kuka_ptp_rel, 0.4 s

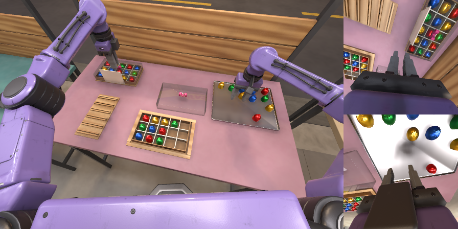R joints 89 61 86 92 -58 -104 78, 536 -334 936, -1 0 -100, -25 -97 0, 42. L joints 91 21 103 41 -56 -124 -32, 672 242 1032, 0 0 -100, 100 -8 0, 17. Torso joints 760. Base. Head -2 58. Camera 119 -2 1461, 53 -2 -85, -3 -100 0

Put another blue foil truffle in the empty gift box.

R: PTP_REL {A1 -2.42, A2 -0.70, A3 1.58, A4 -15.65, A5 -0.39, A6 1.07, A7 -15.43}
